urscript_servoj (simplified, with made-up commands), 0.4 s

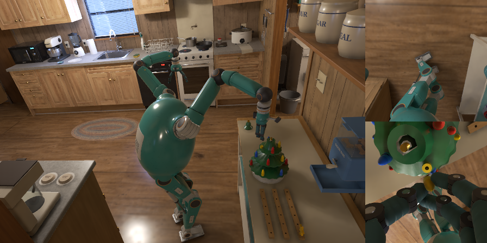R joints 153 11 111 106 52 84 -117, 383 -426 264, 0 0 -100, -77 -63 0, 0, tips 0 -7 144, 12 13 147, -12 -1 142. L joints 75 146 -54 111 -52 93 -32, 237 525 269, 0 0 -100, 89 -46 0, 126, tips 0 75 145, 12 -74 147, -12 -74 147. Torso joints 435. Base. Camera -233 -1244 1000, 22 82 -53, 94 -32 -12
right: servoj([2.6717, 0.1895, 1.9460, 1.8475, 0.9036, 1.4635, -2.0385])
right: rq_move(255)
right: set_thumb([0.000, -0.007, 0.144])
right: set_index([0.012, 0.013, 0.147])
right: set_middle([-0.012, -0.001, 0.142])
left: servoj([1.3158, 2.5501, -0.9433, 1.9360, -0.9073, 1.6186, -0.5659])
left: rq_move(0)
left: set_thumb([0.000, 0.075, 0.145])
left: set_index([0.012, -0.074, 0.147])
left: set_middle([-0.012, -0.074, 0.147])
set_torso([0.435])
set_base([0.000, 0.000, 0.0000])

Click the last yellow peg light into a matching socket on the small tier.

right: servoj([2.6690, 0.1812, 1.9481, 1.8576, 0.9110, 1.4646, -2.0430])
right: set_thumb([0.000, 0.013, 0.134])
right: set_index([0.012, -0.015, 0.133])
right: set_middle([-0.012, -0.011, 0.137])
